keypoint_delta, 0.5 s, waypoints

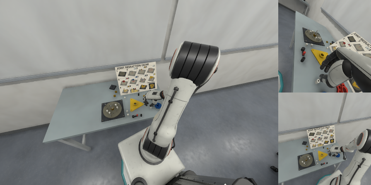R 92 741 466, -8 100 4, -89 -9 46, 15, tips 21 48 176, 34 85 178, 9 85 178, -14 57 93, -30 56 84. Camera 804, 0 77 64, 100 0 0

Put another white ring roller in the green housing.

R526504499509501497501501501t500500501i500500500m500500500r500500500l500500500
